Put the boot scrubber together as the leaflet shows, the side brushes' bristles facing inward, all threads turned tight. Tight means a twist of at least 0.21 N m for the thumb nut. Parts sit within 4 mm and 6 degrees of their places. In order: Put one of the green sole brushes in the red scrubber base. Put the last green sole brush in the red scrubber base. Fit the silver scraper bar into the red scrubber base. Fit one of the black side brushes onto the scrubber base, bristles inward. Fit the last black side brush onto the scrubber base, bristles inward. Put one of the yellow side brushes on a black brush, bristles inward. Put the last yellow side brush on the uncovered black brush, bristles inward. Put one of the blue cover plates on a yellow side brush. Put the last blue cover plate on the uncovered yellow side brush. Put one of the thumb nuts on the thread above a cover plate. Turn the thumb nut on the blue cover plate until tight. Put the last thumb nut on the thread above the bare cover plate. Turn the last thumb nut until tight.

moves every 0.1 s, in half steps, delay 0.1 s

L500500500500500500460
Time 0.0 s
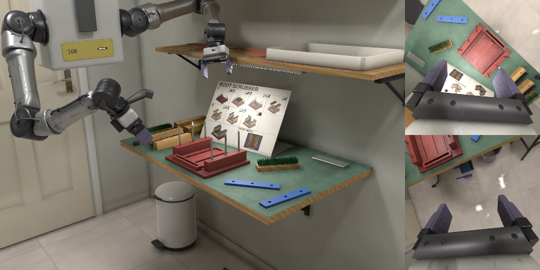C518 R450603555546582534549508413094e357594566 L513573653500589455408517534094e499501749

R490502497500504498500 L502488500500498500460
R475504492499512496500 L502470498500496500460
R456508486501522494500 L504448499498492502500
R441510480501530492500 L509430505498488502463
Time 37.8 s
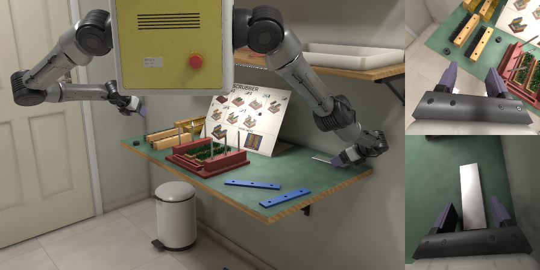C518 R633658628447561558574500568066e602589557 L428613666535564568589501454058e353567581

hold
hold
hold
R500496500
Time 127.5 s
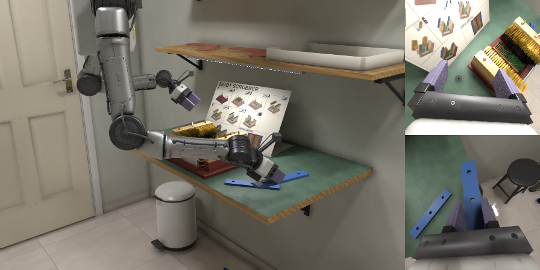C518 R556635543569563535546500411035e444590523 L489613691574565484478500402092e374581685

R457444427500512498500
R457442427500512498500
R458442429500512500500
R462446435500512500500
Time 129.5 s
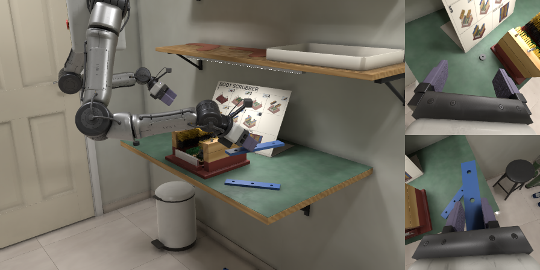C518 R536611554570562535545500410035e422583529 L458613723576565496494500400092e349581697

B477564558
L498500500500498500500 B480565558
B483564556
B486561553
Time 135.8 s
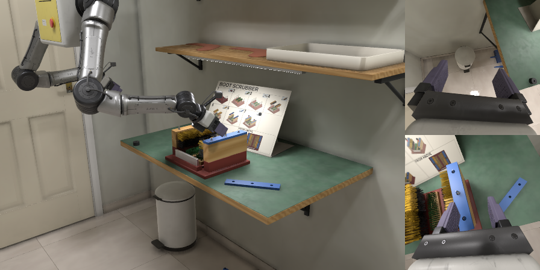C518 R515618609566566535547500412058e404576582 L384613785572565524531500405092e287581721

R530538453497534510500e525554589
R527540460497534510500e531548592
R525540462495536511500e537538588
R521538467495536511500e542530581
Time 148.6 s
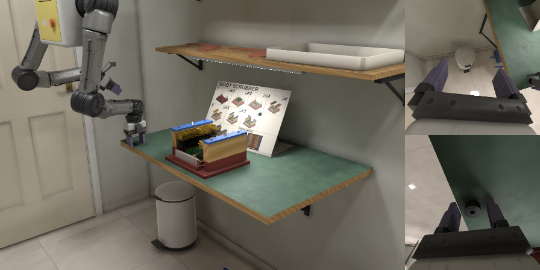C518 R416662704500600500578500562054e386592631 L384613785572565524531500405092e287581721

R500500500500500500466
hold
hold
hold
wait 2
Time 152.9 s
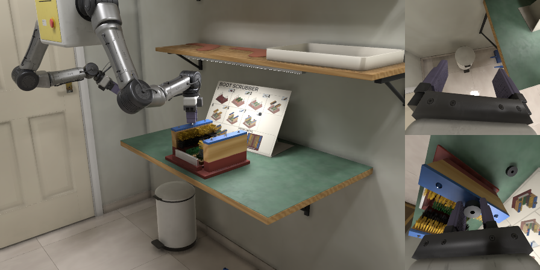C518 R485625667501600500512500599031e438581601 L384613785573565524531500405092e287581721

R498512500
R500500500
R500500498
hold
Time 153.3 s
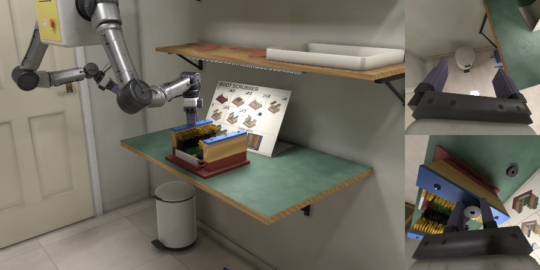C518 R486626668501600500512500599031e438581601 L384613785572565524531500405092e287581721

hold
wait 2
R500500498500544502500
R500500498500590502500
R500500498500610500500
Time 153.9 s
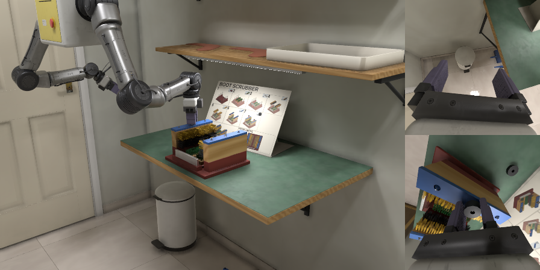C518 R486626668500600500523500597031e436583602 L384613785573565524531500405092e287581721

R500500498500612500500
R500500498500612500500
R500500498500612500500
R500500498500612500500e450522574
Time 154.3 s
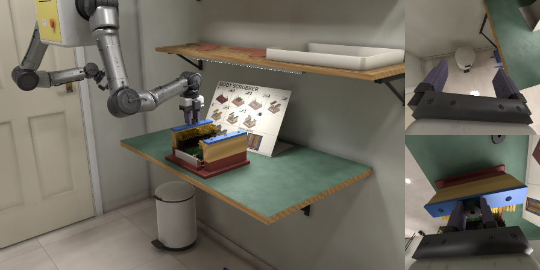C518 R486626668500600500586500550031e424590615 L384613785572565524531501405092e287581721

R500500498500612500500
R500500498500610500500
R498500498500610500500e460508585
R500500498500612500500
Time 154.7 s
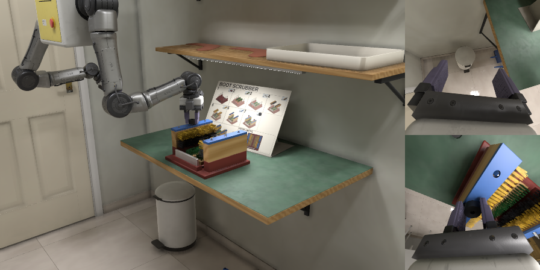C518 R486626668500600500596500472031e413594632 L384613785572565524531501405092e287581721

R498500498500604500510e464496612
R498500498500566500500
hold
R497500496500504500500
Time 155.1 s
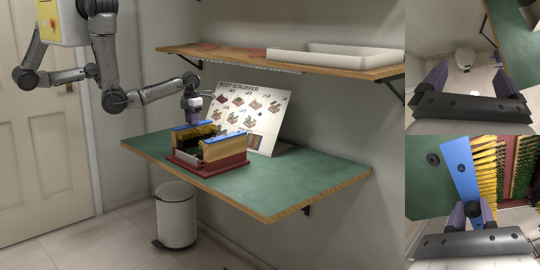C518 R486626668500600500556500417031e407594651 L384613785573565524531501405092e287581721

hold
hold
R500500502500492500500
R500500500500454500500
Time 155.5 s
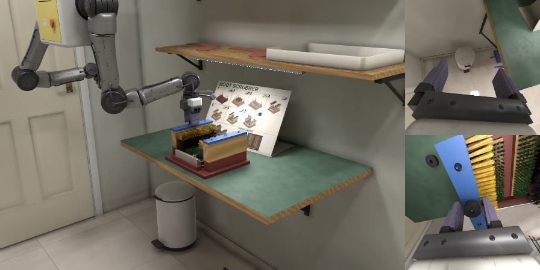C518 R485626667500600500554500416041e406594652 L384613785573565524531500405092e287581721

R500500500500414500500
R502498498500394500500e528504413
R500498500500390500500
R500500500500390500500
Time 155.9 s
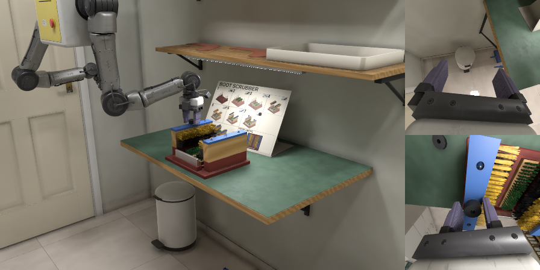C518 R485626667500600500589500454041e410595640 L384613785572565524531500405092e287581721

R500502500502390502500e542488413
R500500500502392502500
R502498500500390500500
R500500500500392500500
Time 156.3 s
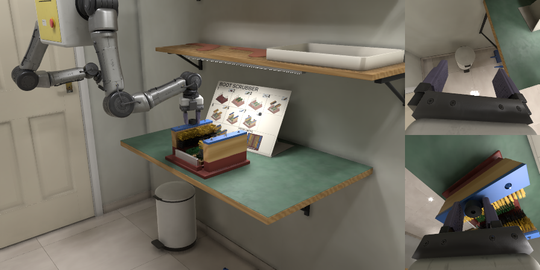C518 R485626667500600500594500533041e419593622 L384613785573565524531500405092e287581722

R500500500500392500500e558468427
R500500500502390500500
R502498500502390502500
R502500500500390502500
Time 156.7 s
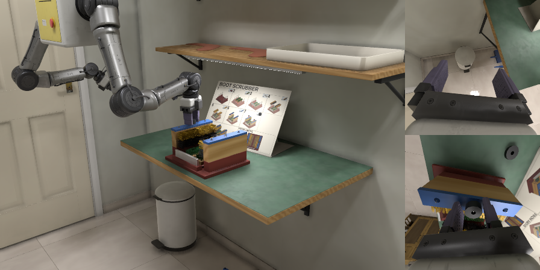C518 R485626667501600500542500591041e430586607 L384613785572565524531500405092e287581721

R502500500500392500500
R500500500500392500500
R500498500500390500500
R500498500500390500500
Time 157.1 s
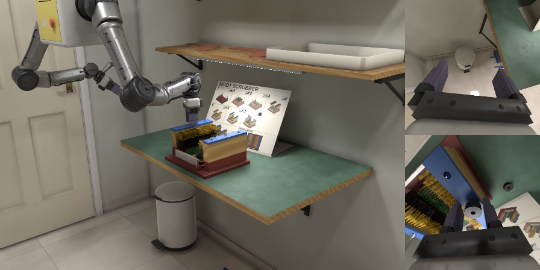C518 R485626667500600500463501593041e443577598 L384613785572565524531500405092e287581721

R500500500500392502500
R500500500500392502500
R502500502500392500500
R500500500502390500500
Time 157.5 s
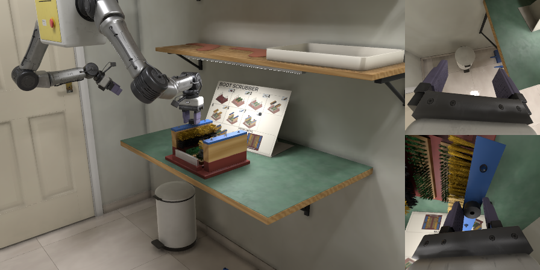C518 R485626667500600500408500538041e454568593 L384613785572565524531500405092e287581721

R500500500500390500500
R500498500500390500500
R500498502500398500500
R500500500500436502500
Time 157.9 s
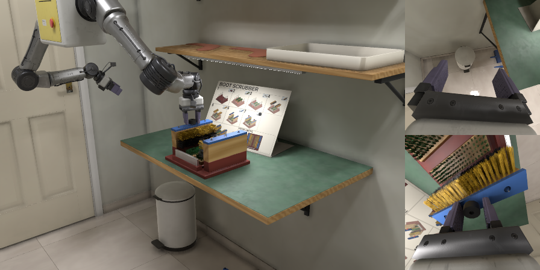C518 R485626667500600500405500469041e463560591 L384613785572565524531500405092e287581721

R500500500500476502500
R500500500500496500500
R500500500500500500479
hold
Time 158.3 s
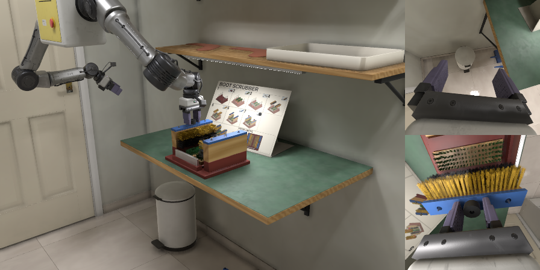C518 R485626667500600500424500435041e465558591 L384613785572565524531500405092e287581721

hold
hold
hold
hold
R498500498500508500500
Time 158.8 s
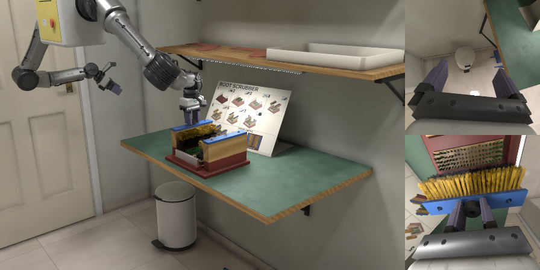C518 R486626668500600500424500435031e465558591 L384613785573565524531500405092e287581721

R498500498500544500500
R498500498500586500500e470528500
R498500498500606500500
R498500498500612500500
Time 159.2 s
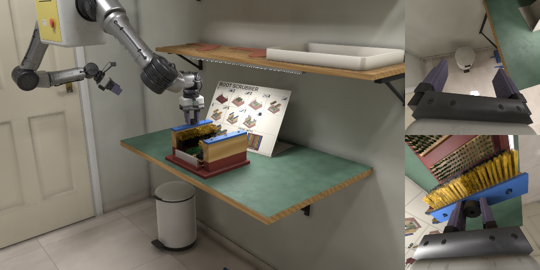C518 R486626668500600500404500471031e462561591 L384613785572565524531500405092e287581721

R498500498500612500500
R498500498500612500500
R498500498500610500500
R498500498500612500500
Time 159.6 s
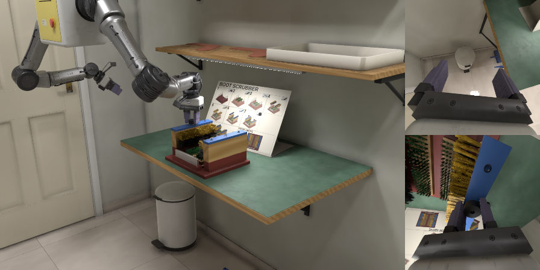C518 R486626668500600500413500549031e454568593 L384613785572565524531500405092e287581721

R498500498500610500500
R498500498500612500500e442548531
R498500498500612500500
R498500498500612500500
